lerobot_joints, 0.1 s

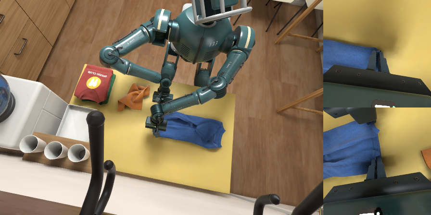R joints 96 40 -116 132 -137 72 105, 417 -123 779, 55 5 -83, 1 -100 -6, 4. L joints 95 -19 -115 47 94 -69 -112, 549 -128 778, 30 5 -95, 0 -100 -5, 8. Torso joints 262. Base. Camera 750 -115 1796, -33 -1 -94, -20 98 6
{"right_j1.pos": 96.2, "right_j2.pos": 40.5, "right_j3.pos": -116.1, "right_j4.pos": 132.3, "right_j5.pos": -137.0, "right_j6.pos": 72.4, "right_j7.pos": 104.6, "right_grip.pos": 3, "left_j1.pos": 94.6, "left_j2.pos": -19.2, "left_j3.pos": -115.2, "left_j4.pos": 47.1, "left_j5.pos": 94.2, "left_j6.pos": -69.3, "left_j7.pos": -112.3, "left_grip.pos": 7, "t1.pos": 262.1, "forward.pos": 0.0, "left.pos": 0.0, "turn_left.pos": 0.0}

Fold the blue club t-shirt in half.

{"right_j1.pos": 95.9, "right_j2.pos": 39.9, "right_j3.pos": -116.0, "right_j4.pos": 131.9, "right_j5.pos": -136.7, "right_j6.pos": 72.4, "right_j7.pos": 104.7, "right_grip.pos": 5, "left_j1.pos": 94.5, "left_j2.pos": -18.4, "left_j3.pos": -115.3, "left_j4.pos": 48.2, "left_j5.pos": 94.0, "left_j6.pos": -69.1, "left_j7.pos": -112.0, "left_grip.pos": 7, "t1.pos": 261.6, "forward.pos": 0.1, "left.pos": 0.1, "turn_left.pos": 0.0}
